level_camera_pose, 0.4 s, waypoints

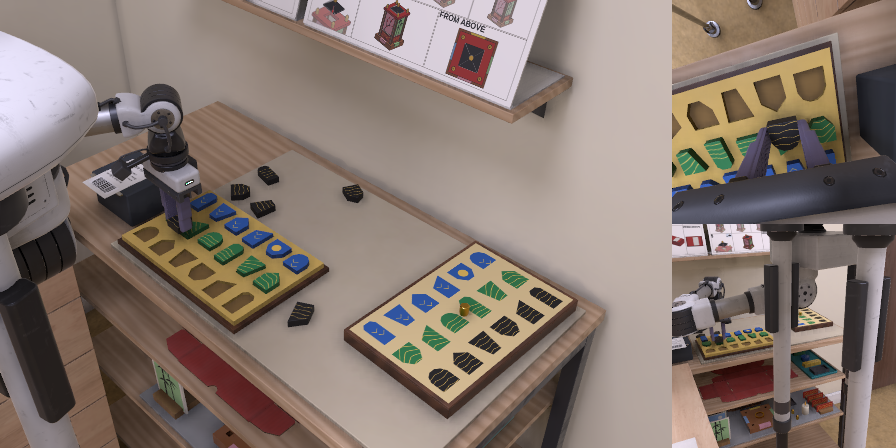R -279 854 1132, 1 100 0, -68 0 73, 35. Base. Camera 1722, 0 61 79, 100 -1 0
R430713533501600500432500573035 B500500500

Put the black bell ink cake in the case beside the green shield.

R414715533500600500429500570029
